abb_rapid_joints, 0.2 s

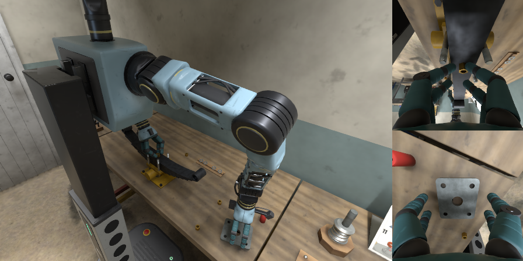R joints 28 92 -95 105 -118 26 8, 195 -470 61, 0 1 -100, -93 -37 0, 106, tips 18 -61 131, 19 61 131, -19 61 131, -19 -61 131. L joints 52 44 -115 129 -155 42 106, 200 5 144, 0 -54 -84, 100 0 0, 15, tips 20 21 131, 19 -10 128, -19 -19 131, -19 18 131. Torso joints 892. Base. Camera -245 -627 740, 64 56 -52, 66 -75 2
T_ROB_R: MoveAbsJ [27.5,91.7,-94.9,104.5,-117.5,25.7,8.2], vmax, fine, tool0;
T_ROB_R: g_MoveTo 105.8;
T_ROB_R: Set_thumb [18.5,-61.0,131.0];
T_ROB_R: Set_index [18.6,61.0,131.3];
T_ROB_R: Set_middle [-18.6,61.0,130.9];
T_ROB_R: Set_ring [-18.6,-60.9,131.0];
T_ROB_L: MoveAbsJ [52.2,43.6,-114.9,128.7,-154.6,42.1,105.5], vmax, fine, tool0;
T_ROB_L: g_MoveTo 15.1;
T_ROB_L: Set_thumb [19.5,20.8,130.9];
T_ROB_L: Set_index [18.6,-10.4,128.4];
T_ROB_L: Set_middle [-18.6,-18.6,131.4];
T_ROB_L: Set_ring [-18.6,18.5,130.7];
Set_torso [891.5];
Set_base [0.0,0.0,0.0];

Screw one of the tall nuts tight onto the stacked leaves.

T_ROB_R: MoveAbsJ [27.5,91.7,-95.0,104.4,-117.3,25.5,7.9], vmax, fine, tool0;
T_ROB_R: g_MoveTo 106.2;
T_ROB_R: Set_thumb [18.5,-61.4,130.9];
T_ROB_R: Set_index [18.6,60.7,131.1];
T_ROB_R: Set_middle [-18.6,61.2,130.9];
T_ROB_R: Set_ring [-18.6,-61.2,130.7];
T_ROB_L: MoveAbsJ [52.7,41.2,-114.0,126.9,-152.5,42.0,105.2], vmax, fine, tool0;
T_ROB_L: g_MoveTo 20.0;
T_ROB_L: Set_thumb [19.0,17.8,130.6];
T_ROB_L: Set_index [18.6,-18.0,130.6];
T_ROB_L: Set_middle [-18.6,-18.0,130.8];
T_ROB_L: Set_ring [-18.6,17.8,130.8];
Set_base [-0.1,0.0,0.0];
